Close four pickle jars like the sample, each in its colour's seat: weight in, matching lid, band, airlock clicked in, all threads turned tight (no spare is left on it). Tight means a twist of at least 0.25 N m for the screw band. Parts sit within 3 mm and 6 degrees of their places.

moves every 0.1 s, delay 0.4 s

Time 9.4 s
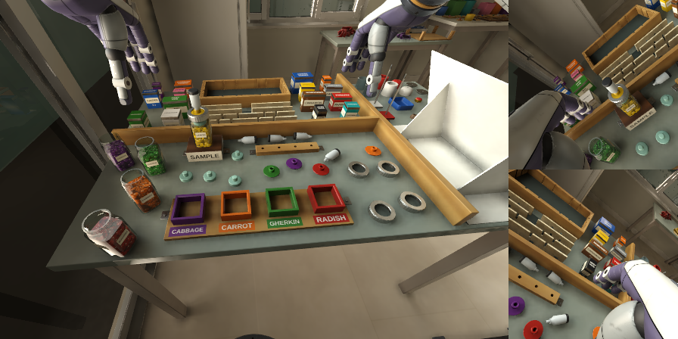C546 R553541353500600500496500600096t515488623i521606624m504606625r487607622l472604602e619533293 L454535334500600500504500400096t515512623i521394624m504394625r487393622l472396602e384519280

hold
R500499500 L500499500
R500495500e500495500 L500495500e500495500
R500490500e500490500 L500490500e500490500
R500485500e500484500 L500485500e500484500
R500481500e500481500 L500481500e500481500
R500476500e499478500 L500476500e501478500
R500473500e498476501 L500473500e502477500
R500476500e499478501 L500476500e501478500
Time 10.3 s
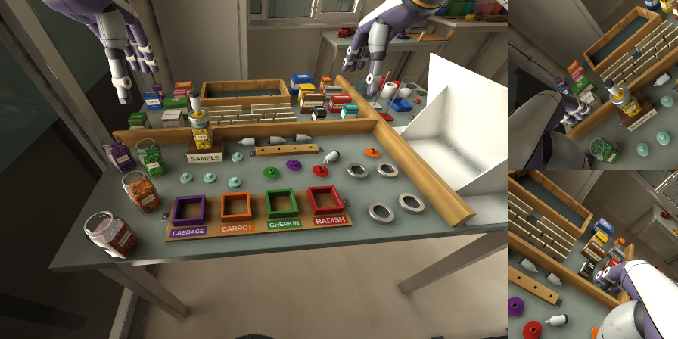C546 R553541353500600500496500600096t515488623i521606624m504606625r487607622l472604602e618533293 L454535334500600500504500400096t515512623i521394624m504394625r487393622l472396602e384520280

R500478500e500479500 L500479500e500479500
R500480500e500479500 L500480500e500479500
R500480500e500479500 L500480500e500480500
R500480500e500480500 L500480500e500480500
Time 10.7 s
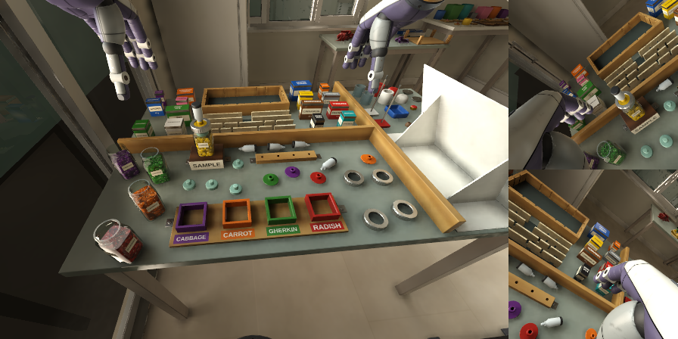C546 R554539353500600500496500600096t515488623i521606624m504606625r487607622l472604602e618533293 L454533334500600500504500400096t515512623i521394624m504394625r487393622l472396602e384519280

R500481500e500481500 L500481500e500481500
R500481500e500481500 L500481500e500481500
R500481500e500480500 L500480500e500480500
R500480500e500480500 L500480500e500479500
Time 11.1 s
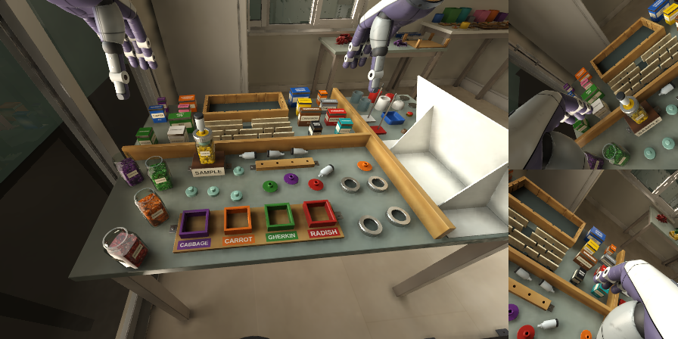C546 R554540353500600500496500600096t515488623i521606624m504606625r487607622l472604602e618533293 L454533334500600500504500400096t515512623i521394624m504394625r487393622l472396602e385519280

R500480500e500480500 L500480500e500479500
R500480500e500480500 L500480500e500480500
R500480500e500480500 L500480500e500480500
R500480500e500480500 L500480500e500480500
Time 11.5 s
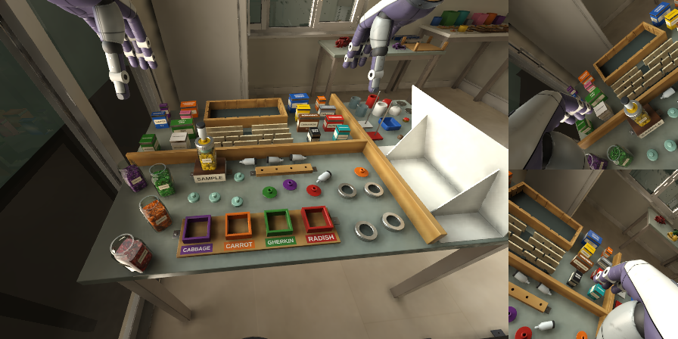C546 R554540353500600500496500600096t515488623i521606624m504606625r487607622l472604602e618533293 L454533334500600500504500400096t515512623i521394624m504394625r487393622l472396602e385519280

R500481500e500480500 L500481500e500480500
R500479500e500479500 L500479500e500480500
R500480500e500480500 L500480500e500480500
R500479500e500480500 L500480500e500480501
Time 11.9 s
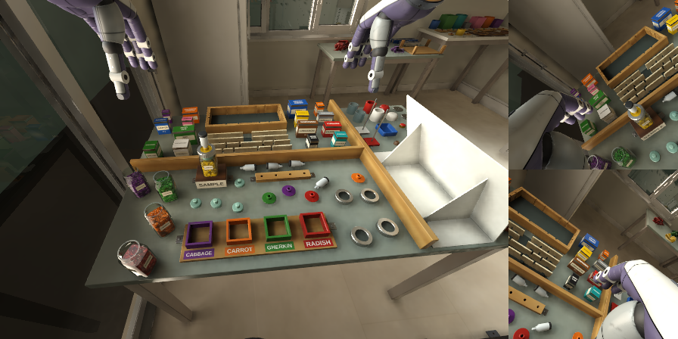C546 R554540353500600500496500600096t515488623i521606624m504606625r487607622l472604602e618533293 L454533334500600500504500400096t515512623i521394624m504394625r487393622l472396602e385519280

R500480500e500480500 L500481500e499480500
R500479500e500479500 L500479500e500479500
R500480500e500479500 L500479500e500479500
R500479500e500478500 L500478499e500479500
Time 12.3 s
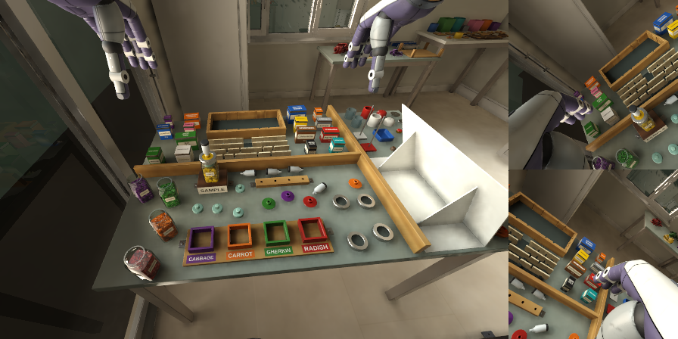C546 R554540353500600500496500600096t515488623i521606624m504606625r487607622l472604602e618533293 L454533334500600500504500400096t515512623i521394624m504394625r487393622l472396602e385519280

R500479500e500479500 L500479500e500479500
R500481500e501480500 L500481500e499480500
R500484500e502481499 L500485500e498480500
R500489500e502486499 L500489500e498486500
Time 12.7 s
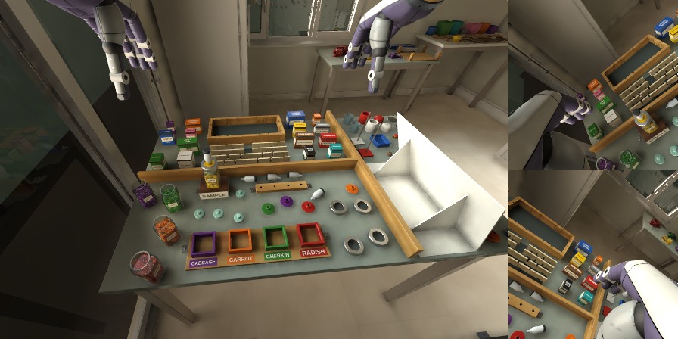C546 R554540353500600500496500600096t515488623i521606624m504606625r487607622l472604602e618533293 L454533334500600500504500400096t515512623i521394624m504394625r487393622l472396602e384520280

R500495500 Le499494500
hold
hold
hold
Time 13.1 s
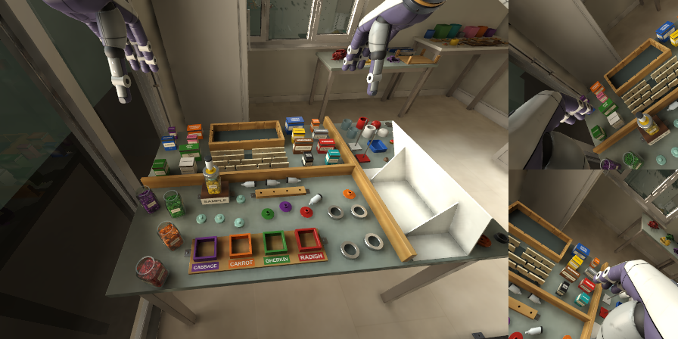C546 R553541353500600500496500600096t515488623i521606624m504606625r487607622l472604602e618534293 L454535334500600500504500400096t515512623i521394624m504394625r487393622l472396602e384520280

hold
hold
B500500502
B500500511
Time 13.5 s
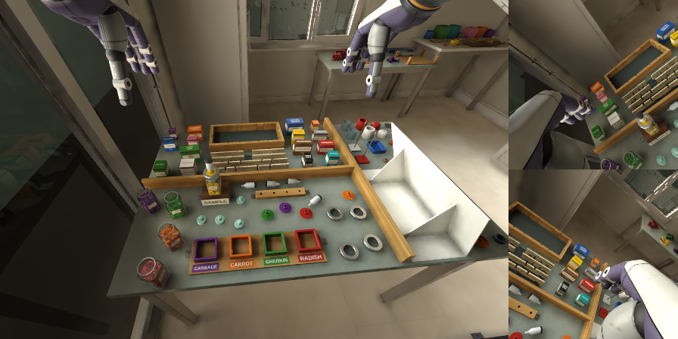C546 R554542353500600500496500600096t515488623i521606624m504606625r487607622l472604602e619533293 L454535334500600500504500400096t515512623i521394624m504394625r487393622l472396602e384519280

B500500522
B500500524
B500499514
B500490504
B500475499
